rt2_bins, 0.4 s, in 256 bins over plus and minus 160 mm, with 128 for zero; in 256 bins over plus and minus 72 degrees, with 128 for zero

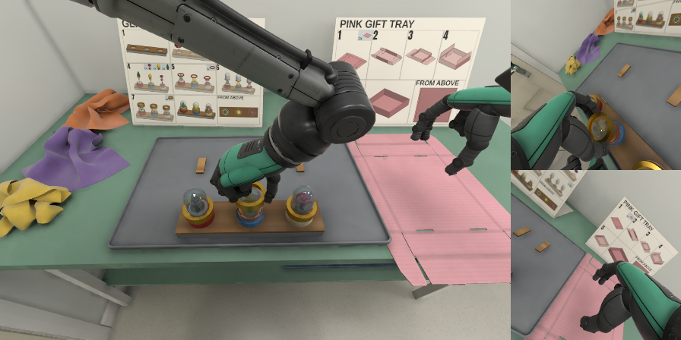R 453 -311 172, 0 0 -100, 100 5 0, 69, tips 15 5 124, 24 89 125, 6 89 126, -10 40 66, -22 40 59. L 407 12 110, -2 -2 -100, -25 -97 2, 50, tips 15 -12 124, 24 -78 125, 6 -78 125, -10 -43 56, -22 -42 51. Base. Head 0 35. Camera 179 0 417, 68 0 -74, 0 -100 0

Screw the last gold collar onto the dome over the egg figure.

0 128 128 128 128 128 128 71 128 128 128 128 128 128 128 128 128 128 128 128 128 128 128 128 128 109 128 129 128 160 128 128 128 128 128 128 128 128 128 128 128 128 128 128 128 128 128 128 128 128
